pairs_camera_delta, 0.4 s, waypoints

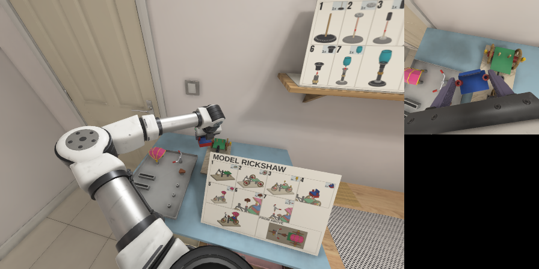R 13 10 695, -14 35 93, 97 -14 19, 70. Base. Head 9 38. Camera 627, 0 -79 -62

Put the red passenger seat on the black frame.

position x=+74 y=-17 z=+51 rotation rx=+0.2 ry=+17.5 rz=+13.3 grip=-10 | base forward=+0 left=+0 turn_left=+0.0
